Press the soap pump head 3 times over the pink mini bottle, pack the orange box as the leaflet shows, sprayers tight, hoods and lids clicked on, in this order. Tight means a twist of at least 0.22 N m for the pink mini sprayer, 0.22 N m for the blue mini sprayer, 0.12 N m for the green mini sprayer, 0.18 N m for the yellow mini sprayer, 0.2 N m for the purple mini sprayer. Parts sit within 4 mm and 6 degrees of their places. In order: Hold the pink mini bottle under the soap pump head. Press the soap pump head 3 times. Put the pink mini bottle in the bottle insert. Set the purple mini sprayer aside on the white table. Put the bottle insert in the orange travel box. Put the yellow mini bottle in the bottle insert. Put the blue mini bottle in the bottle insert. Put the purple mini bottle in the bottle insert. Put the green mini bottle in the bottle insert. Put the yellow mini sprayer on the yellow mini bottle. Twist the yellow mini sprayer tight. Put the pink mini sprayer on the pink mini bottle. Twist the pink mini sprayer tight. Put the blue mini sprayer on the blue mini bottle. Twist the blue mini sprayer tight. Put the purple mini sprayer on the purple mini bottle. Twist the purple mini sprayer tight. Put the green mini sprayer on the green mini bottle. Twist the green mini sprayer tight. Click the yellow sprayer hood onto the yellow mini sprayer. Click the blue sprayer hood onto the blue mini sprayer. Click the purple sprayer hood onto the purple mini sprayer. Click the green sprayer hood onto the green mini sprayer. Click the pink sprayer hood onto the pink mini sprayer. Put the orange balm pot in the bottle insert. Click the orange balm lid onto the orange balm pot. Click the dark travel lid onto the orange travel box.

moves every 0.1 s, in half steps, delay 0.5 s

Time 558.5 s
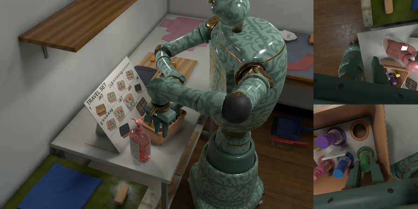C539 R518765548500600500565500576020e504715619 L498721474500600500428500569029e554652429

R502510501
R502504501
R502498501
R502492501
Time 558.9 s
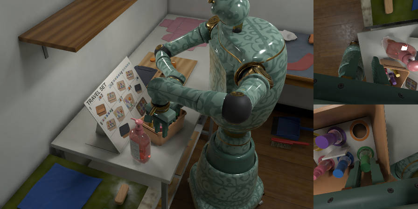C539 R518765548500600500565500576020e504715619 L498720474500600500428500569029e554652429

R502488501
R500488500
R500492500
hold
